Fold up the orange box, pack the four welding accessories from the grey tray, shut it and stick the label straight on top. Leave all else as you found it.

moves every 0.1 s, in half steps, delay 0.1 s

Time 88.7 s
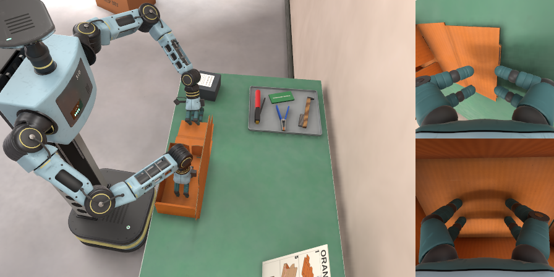C556 R474802399500600500516500599071t519455631i519542631m481545631r481456631e411742355 L485803476508586450521547586029t519522609i519477609m481477609r481524609e435710544

L497464483
L496452481498500499500t499498499
L494436469493500500500
L494422455484502502500
L489420437473504504500t500495498
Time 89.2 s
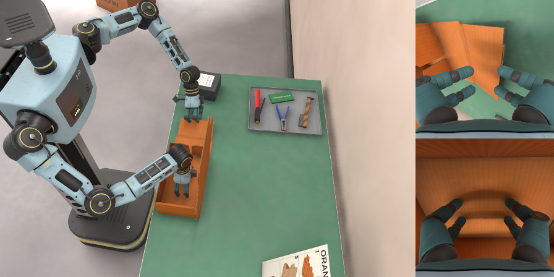C556 R474802399500600500516500599072t519454631i519542631m481545631r481455631e411743355 L484795473508586449521548585032t518526610i519477609m481477609r481524609e434707546

L487424422469504503500
L486442409472504503500e513500487
L485460403479502503500t500497501
L488478425486502503500
Lt500501502
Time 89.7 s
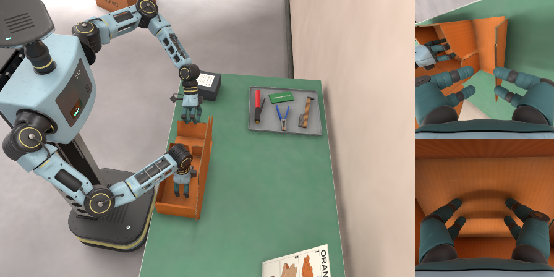C556 R474802399501600500516500599073t519454631i519543631m481545631r481455631e411742355 L482782459504577437522561576026t518519607i519477609m481477609r481524609e434706546

L495496479t500503502
Lt500504502
Lt500504502
Lt500504502
hold
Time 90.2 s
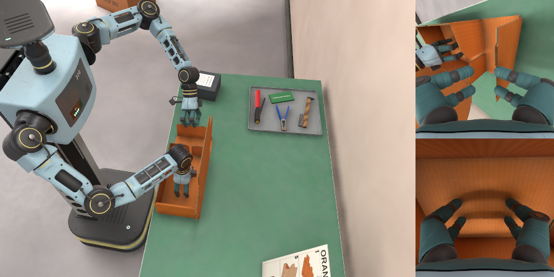C556 R474802399500600500516500599073t519454631i519543631m481545631r481455631e411742355 L482781455504576435522563574027t518521608i519477609m481477609r481524609e436706544

L497502493t500504503
L494508469t500505503
L491514441501500498500
L487532419509498497500e553494439
L488544417518496498500t501506503
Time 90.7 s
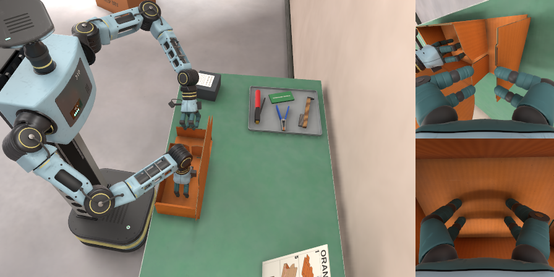C556 R474802399501600500516500599073t519454631i519543631m481545631r481455631e411742355 L481782450504576435522563575027t518521608i519477609m481477609r481524609e438706542

L496530466533494501500t501507504
L507506526543494505500
L515514582552494508500
L519538609556494513500t500498499i500505500m500505500r500495500
L516552588558494515500t500501500e524484461
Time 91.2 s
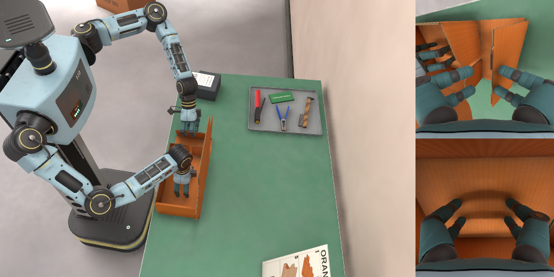C556 R474802399500600500516500599073t519454631i519543631m481545631r481455631e411743355 L481787450504589455518544588034t519527611i519477609m481477609r481524609e445701533

L509550552554496512500t500501500m500505500r500501500
L504532519540498508500t500501500i500505500m500505500r500503500
L501516506i500505500m500505500
L499506502511500502500m500505500
Li500505500m500505500
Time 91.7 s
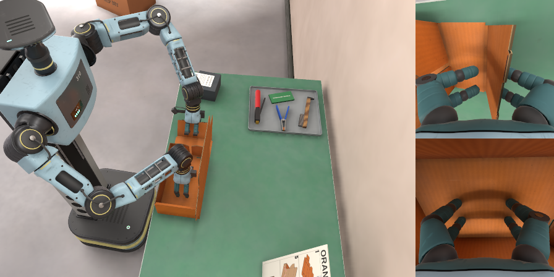C556 R474802399500600500516500599073t519454631i519543631m481545631r481455631e412743355 L483795460498598482514518597026t519527611i519484609m481485609r481524609e450699525

Li500505500m500505500
Lm500505500
Li500505500m500505500
Li500505500m500505500
Lm500505500
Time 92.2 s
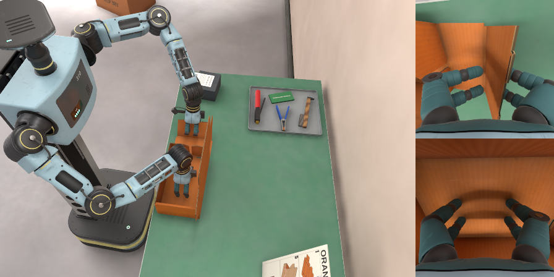C556 R474802399500600500516500599073t519454631i519543631m481545631r481455631e411743355 L483795460498598482514518597020t519527611i519491609m481492609r481524609e450699524

Li500505500
Lt500495498i500504497m500505496r500493497
Lt500490495i500509492m500509492r500486493
Lt500487492i500512488m500512488r500482489
Lt500491495i500509492m500509492r500487492
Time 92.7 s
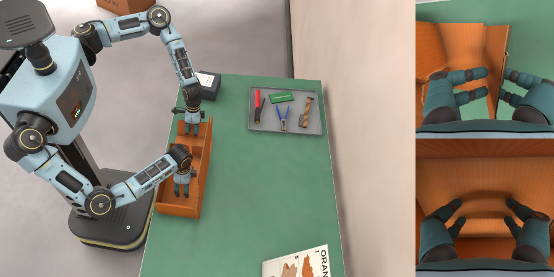C556 R474802399500600500516500599073t519454631i519543631m481545631r481455631e412743355 L483795460498598482514518597005t519520608i519499605m481500605r481516606e450699524

Lt500493495i500510495m500511494r500487493
L499496497t500495496m500510495
L499480497
L499462494m500510493
L498444489r500486491
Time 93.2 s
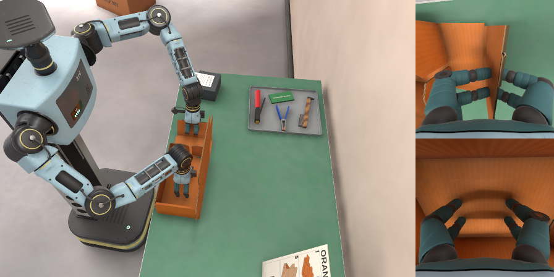C556 R474802399500600500516500599073t519454631i519543631m481545631r481455631e412743355 L483794460498598482514518597000t519516607i519503604m481502605r481516607e450699524

L497434479i500508493
L495430468m500510491e503464488
L493430459r500486490e506468484
L492438454e508472477
L492446451e510476471
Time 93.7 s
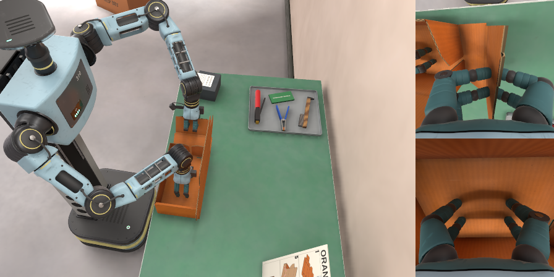C556 R474802399500600500516500599073t519454631i519543631m481545631r481455631e411743355 L482782455498598482514518597000t519516607i519503604m481502605r481515607e450693524

L493460459t500495497e510482471
L494474469t500496497i500506494m500508493r500489493e507488478
L497488486t500499499i500502498m500503498r500496498e504498491
L500496500t500501500i500499500m500499500r500501500
L501502513t500503500i500497500m500497500r500503500
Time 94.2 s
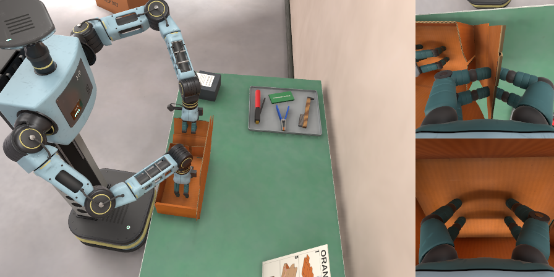C556 R474802399500600500516500599073t519454631i519543631m481545631r481455631e411743355 L481776448498598483514517597000t519517607i519502605m481502606r481516607e451689520

L501504520t500505500i500495499m500495499r500505499
L501496520t500509503i500480500m500476500r500509502
L499486519t500506502i500480502m500479501
L501464517494500501500t500514511i500475507m500476506r500517511
L501448520486500503500t500515518i500478512m500480511r500516519
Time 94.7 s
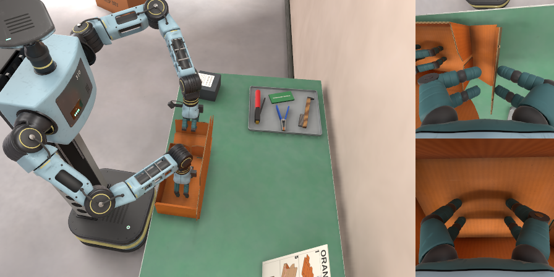C556 R474802399500600500516500599073t519454631i519543631m481545631r481455631e411742355 L481775452498598482514518597025t519525610i519485607m481483607r481525609e450690523

L504448529473500504500t500511514m500485510
L504462537462500506500t500506505i500487508m500488508r500508509
L507478543454500508500t500500495m500493504r500500497
L505486547450500507500t500499495i500495503r500498494
L507490548448500506500
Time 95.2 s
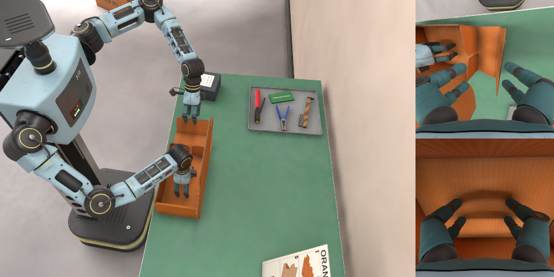C556 R474802399500600500516500599073t519454631i519543631m481545631r481455631e411742355 L482767458494592462513538591059t519539622i519464619m481464619r481539624e443691535

L506490545451500505500
L505492535463500504500
hold
hold
hold
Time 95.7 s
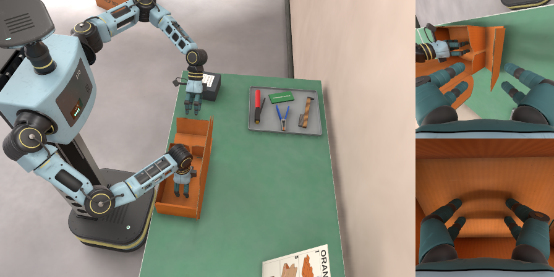C556 R474802399500600500516500599073t519454631i519543631m481545631r481455631e411742355 L483765465491579439512561578060t519538620i519462620m481463620r481538620e434699546

hold
hold
L501522510483500503500
L502546523468500505500
L504566534452500507500
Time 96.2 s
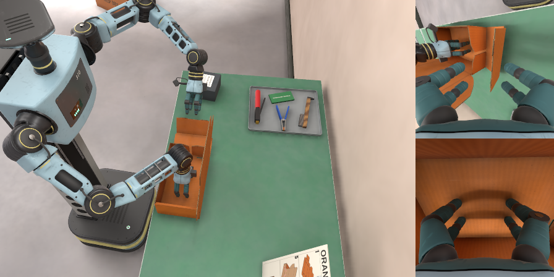C556 R474802399500600500516500599073t519454631i519543631m481545631r481455631e411742355 L483767465491576436511564576060t519538620i519462620m481463620r481538620e434699547

L506576538450498507500
L504590529456498504500
L503604517467498502500e501590474
L497612493477498502500e503598463
L494606469486498500500e500598457
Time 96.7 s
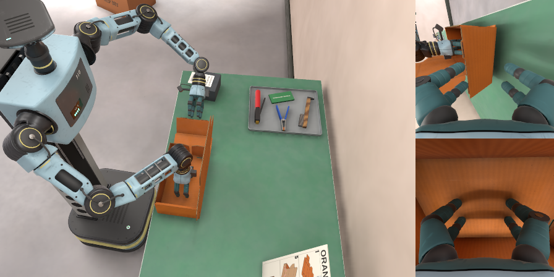C556 R474802399500600500516500599073t519454631i519543631m481545631r481455631e411742355 L485783470488554417508584554060t519538620i519462620m481463620r481538620e432713546

L488578439e502580458
L486544413e501562462
L484514395e506544466
L484496391500500500500
L487474405496500499500
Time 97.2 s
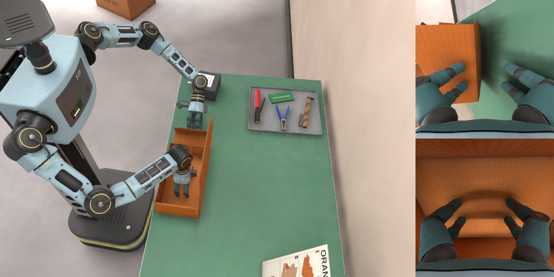C556 R474802399500600500516500599073t519454631i519543631m481545631r481455631e411742355 L482795457488550414507587550060t519538620i519462620m481463620r481538620e432728539

L490458426494500501500t500497498i500503498m500502499r500498498
L490450436506500499500t500496499i500507499m500506499r500494499
L491452438520500499500t500496499i500507499m500507499r500493499
L490462433537500496500t500496499i500507498m500507498r500493498
L489474430548500493500i500504499e558432467
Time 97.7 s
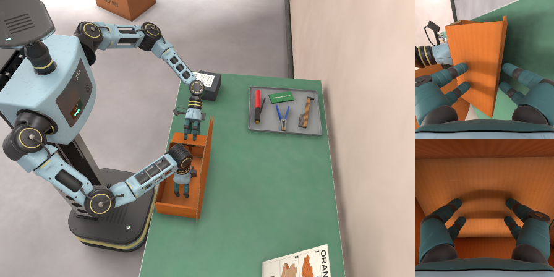C556 R474802399500600500516500599073t519454631i519543631m481545631r481455631e411742355 L480787443488553416507585553050t519534619i519467619m481467619r481533619e435727536

L489486427556500492500i500503499
L490498433562500491500t500498499i500502499m500503499
L493514450567500490500i500503498m500503498
L497526469575500488500t500498498r500498499
L501540488581500487500e554438384
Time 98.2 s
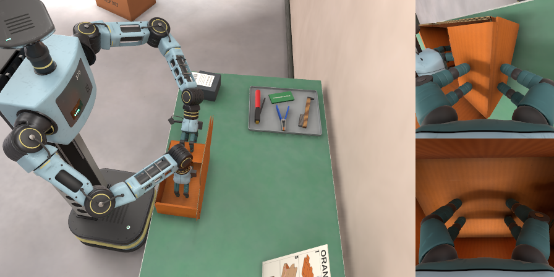C556 R474802399500600500516500599073t519454631i519543631m481545631r481455631e411742355 L478787431491581443512558580044t519531617i519470617m481471617r481530617e447714526

L502550501583498488500i500502498r500497498
L503556507578498487500t500498499i500502499m500502499r500497498
L503556509573498489500t500498499i500502499m500502499r500497498
L503546509552500491500t500498498i500502498m500503498
L502532508532500495500r500498498
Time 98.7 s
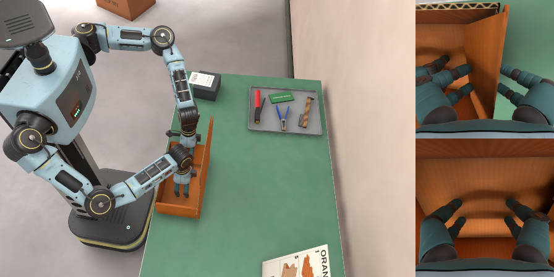C556 R474802399500600500516500599073t519454631i519543631m481545631r481455631e412743355 L479797432498599490514510598039t519528615i519473615m481473615r481527615e455706503

L500518507t500499498i500502498m500502498
Lt500498498i500502498m500502498r500498498
L499506504
hold
Li500501500
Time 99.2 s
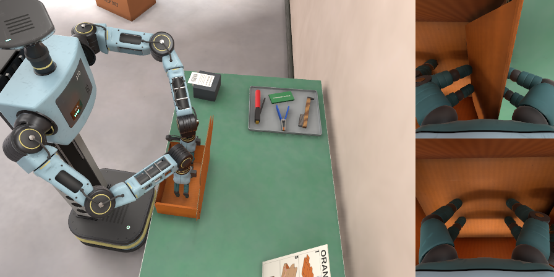C556 R474802399500600500516500599073t519454631i519544631m481546631r481456631e412743355 L479800433500600499514501599035t519526612i519475612m481475612r481524613e455707496

R500500500500500500500 L500500500500500500500
hold
hold
Lt500499499i500503498m500503499r500498498
hold
L498500503m500503498
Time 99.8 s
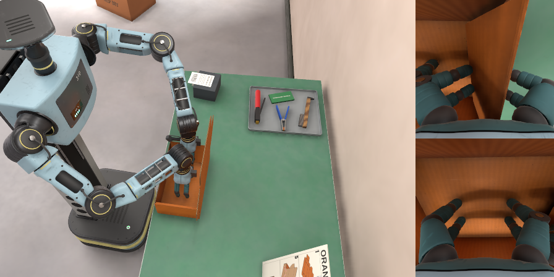C556 R475802399500600500515500599075t519454631i519545631m481546631r481455631e412743355 L479800432501600500514500599034t519525612i519475612m481476611r481523612e455707495

R497500501 Lt500498497i500503497m500503497r500498497
Li500503497m500503497
R496506499 L497504508t500496497i500505496m500505496r500496496
R495512497 L498508513t500494497i500507496m500508496r500493496
R495514497 L499510516i500507496r500492496
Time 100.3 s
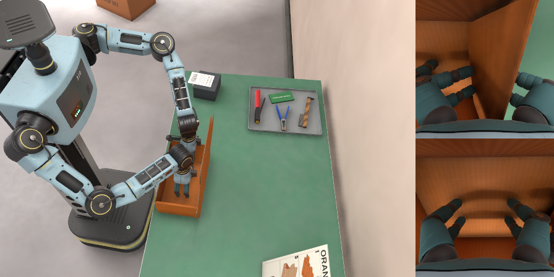C556 R475802399500600500515500599075t519454631i519546631m481546631r481455631e412743355 L479800433500600500514500599029t519523609i519478609m481478609r481522609e455707496

L500508514i500508496m500508496
L501510510m500508496
R498514496502502501500 L501510506i500508496m500509495
L501510506t500498499i500508496m500509495r500497499
Lt500497498i500507496r500496498
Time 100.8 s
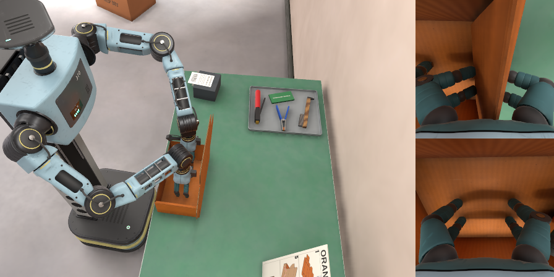C556 R474802399500600500516500599075t519455631i519547631m481547631r481456631e412743355 L479802435500600500514500599021t519518607i519481607m481481608r481517606e455708496

Li500507496r500495498
L501504503499500502500t500497498m500507496
Li500507496r500495498
Lt500497497i500507495m500508495r500494497
Li500507495
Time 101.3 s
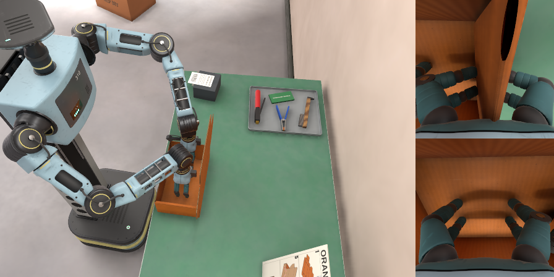C556 R474802399500600500516500599075t519455631i519547631m481547631r481456631e412743355 L479802435500600500514500599017t519517607i519483607m481483607r481516605e455709496

Lt500496497i500508495m500509494r500493496
hold
Li500508494r500492496
Lt500496496i500508494m500509493
Lt500495496i500509493m500510493r500491495
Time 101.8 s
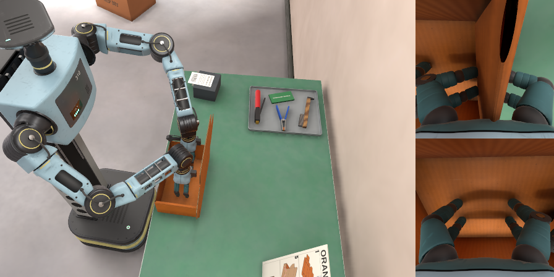C556 R474802399500600500516500599075t519455631i519547631m481547631r481456631e412743355 L479802435500600500514500599015t519516607i519485607m481484607r481515605e455709496

hold
L499508502i500509493m500510492
L500512500
L499518502
L499524502m500509493
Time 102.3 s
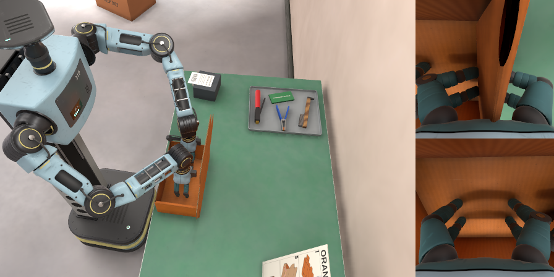C556 R474802399500600500516500599075t519455631i519547631m481547631r481456631e412743355 L479802435500600501514499599013t519516607i519486606m481486606r481515605e455709496

L501528503t500495495
L499530504t500495496
L499532504
L499534504496500502500
L499534504
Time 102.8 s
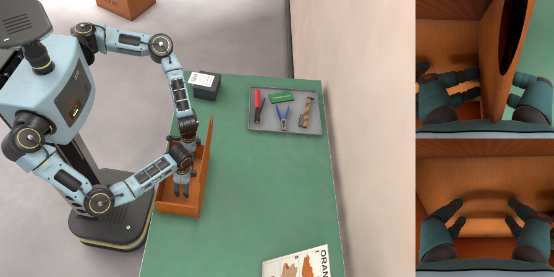C556 R474802399501600500516500599075t518455631i519547631m481547631r481456631e412742355 L479803435501600502514498599011t519515606i519488605m481487606r481514604e455710495

Lt500496496
Li500505496
Lt500497497i500504497m500505496r500494497
Lt500499499i500501499m500501499r500498499
Lt500499500i500499500m500500501r500499500
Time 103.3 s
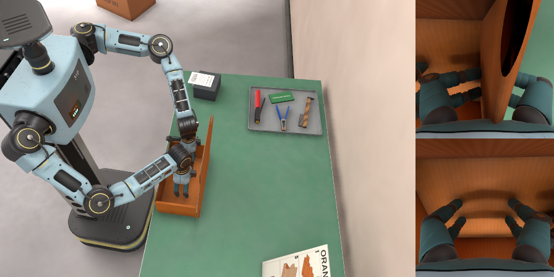C556 R474802398501600500516500599075t519455631i519547631m481547631r481456631e412742355 L479803435501600503513497599010t519515606i519490604m481489605r481514604e455710494

Lt500499500r500499500
Lt500499500r500499500
Li500501500
Li500501500m500500499r500498500
hold
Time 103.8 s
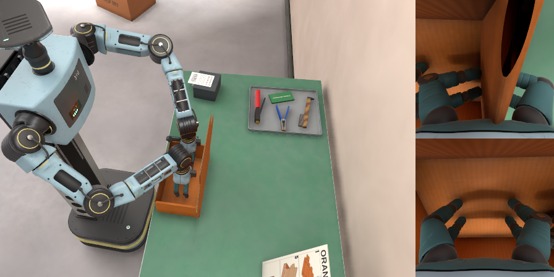C556 R474802398501600500516500599075t519455631i519547631m481547631r481456631e412743355 L479803435501600502514498599012t519516607i519489604m481488606r481516604e455710495

Lr500497500
Lt500498500
Lm500501500r500496500
Lt500500501i500498504m500498503r500501504
Lt500497499i500503501m500504500r500496501
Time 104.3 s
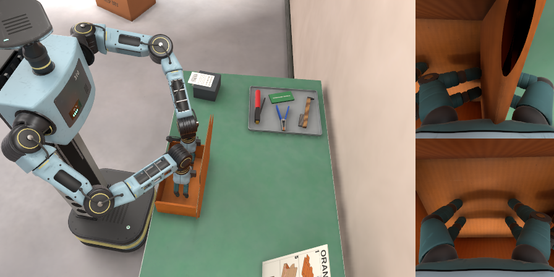C556 R474802398501600500516500599075t519455631i519547631m481547631r481456631e412743355 L479803435501600502513498599011t519516607i519489604m481488605r481516604e455710495

L498534506t500493496i500509496m500510495r500491496
Lt500491494i500512491m500513491r500487492
Li500510492m500510492
Lt500490495i500507496m500507496r500487492
Lt500492496i500505498m500505497r500489494
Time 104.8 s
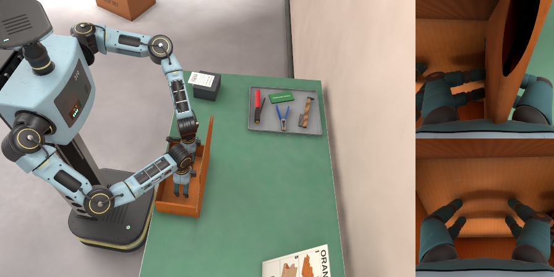C556 R474802398500600500516500599075t519455631i519547631m481547631r481456631e412743355 L479803435501600504514496599004t519515607i519495602m481495603r481515606e455710494

Lt500497499i500502499m500502499r500496498
L499532504t500501500i500499500m500499500r500501500
Lt500502500r500502500
hold
Li500499500
Li500499499
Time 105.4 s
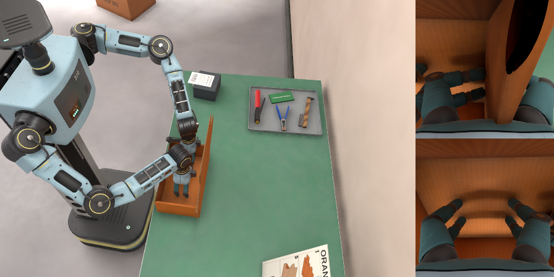C556 R474802398500600500516500599075t519455631i519547631m481547631r481456631e412743355 L479804435501600503514497599007t519518607i519494603m481494604r481518606e455710494

Lr500498499
Lt500498499
Lm500499499
Lr500497499
Lt500498499
hold
L499526509t500499499i500498500m500498500r500499499
L501506510490500493500i500498501
R498510499 L502482511489502481500t500500499
R498480499 L501458513488502471500r500499499e506448545
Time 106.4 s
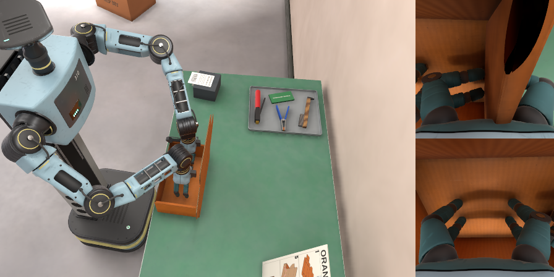C556 R474802398500600500516500599075t519455631i519547631m481547631r481456631e412743355 L479803435503600502514497599010t519518607i519492602m481492603r481518606e455710494

R498444499 L499440512487502465500t500501501i500499506m500499506r500502502e505438547
R497406501 L497444508490502472500i500496505m500496505r500501502e502446537
R494382501t500499500i500501500m500501500r500498500 L495462504494500484500t500498500i500500502m500500503r500498501
R496378499m500501500 Lt500495498i500505497m500505497r500493497
R497382498t500499500 Lt500494497i500507495m500507495r500491496
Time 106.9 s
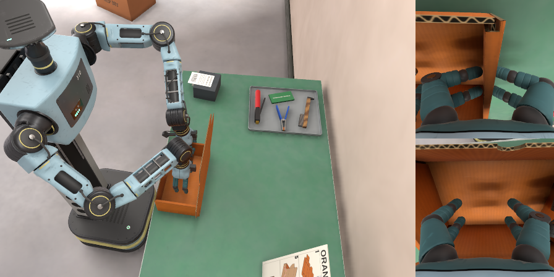C556 R474788398500600500516500599076t519454631i519546631m481546631r481454631e412740352 L480795437520598497514500599012t519518608i519490607m481489607r481517607e456701502

R488384485 Lt500497502i500503502m500503502r500497502
R471390468e508452448 L500500500t500501501i500498502m500498502r500501502
R446410444e489438416 L511500495500506500500t500499500i500502500m500502500r500498500
R426434427e465436397 L524502490500512500500t500497497i500506496m500506496r500494496
R415454414e441450398 L541502482500518500500t500496497i500507495m500507495r500493495
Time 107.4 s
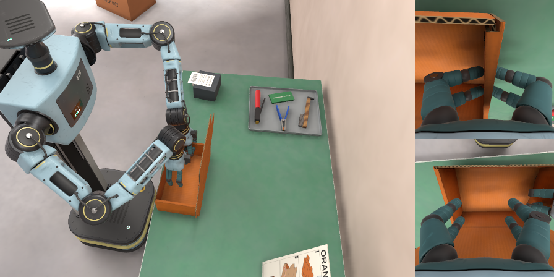C556 R469767393501600500516500599077t519453631i519547631m481547631r481453631e414731345 L481794436520598496515501599007t519515607i519492607m481492607r481514607e456701502

R409466410 L551502474500524500500t500495497i500507495m500507495r500492495
R407470409 L559500470500528500500t500495498i500506496
R405472408 L566500467500530500500m500506496
R405474408 L569500465498532499500
R405474408 L568500464499532497500t500496498
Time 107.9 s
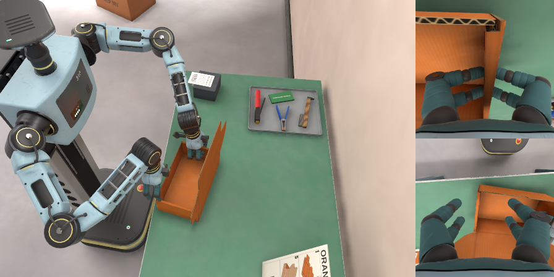C556 R452760376501600501516499599077t519453631i519547631m481547631r481453631e399723326 L492795431518598493532500595004t519514607i519494607m481493606r481514607e456703497

R406474410 L568500464499532497500
R406472410 L562500465499530497500
R406472410 L554500466498526499500
R405472408 L546500471498522499500t500497499i500505497m500505497r500494497
R406472410 L529500481498516499500t500499500i500502499m500502499r500498499
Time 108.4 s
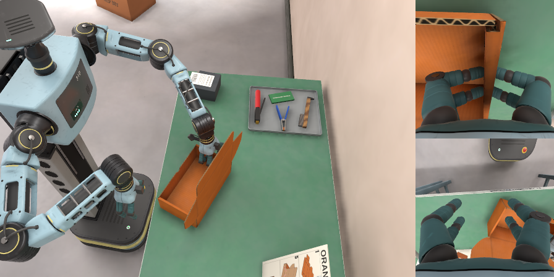C556 R434755358501600501516499599077t519453631i519547631m481547631r481453631e375711313 L504795423517598490550501586004t519514607i519493607m481493607r481514607e454709488

R409472413 L517498490t500501500i500499500m500499500r500501500
R433478435 L507492497t500503500i500497500m500497500r500503500
R460486463 L502484501t500505500i500495500m500495500r500505500
L496462507t500509501i500484501m500485501r500509501e509468516
L488438511
